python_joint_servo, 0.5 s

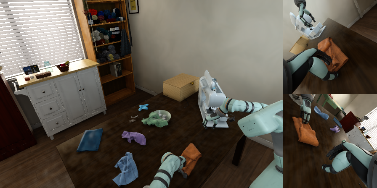R joints 80 74 -38 119 107 -84 43, 549 -160 132, 0 -1 -100, 71 71 0, 25, tips 13 21 104, 18 59 105, 4 58 105. L joints 69 76 -51 123 102 -54 3, 501 137 14, 3 -8 -100, -34 93 -9, 33, tips 13 -17 104, 18 -62 105, 3 -62 105. Torso joints 78. Base. Camera 84 600 845, 77 -44 -47, -54 -84 -8
right.servo_j([1.401, 1.287, -0.662, 2.075, 1.875, -1.468, 0.748])
right.gripper.move(0.025)
right.move_thumb(0.013, 0.021, 0.104)
right.move_index(0.018, 0.059, 0.105)
right.move_middle(0.004, 0.058, 0.105)
left.servo_j([1.200, 1.326, -0.889, 2.143, 1.780, -0.934, 0.056])
left.gripper.move(0.033)
left.move_thumb(0.013, -0.017, 0.104)
left.move_index(0.018, -0.062, 0.105)
left.move_middle(0.003, -0.062, 0.105)
torso.move(0.078)
base.move(0.000, 0.000, 0.000)

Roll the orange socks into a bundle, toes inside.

right.servo_j([1.401, 1.286, -0.662, 2.073, 1.875, -1.468, 0.747])
left.servo_j([1.203, 1.314, -0.893, 2.135, 1.773, -0.937, 0.059])
left.gripper.move(0.024)
left.move_thumb(0.013, -0.021, 0.104)
left.move_index(0.018, -0.057, 0.105)
left.move_middle(0.003, -0.057, 0.105)
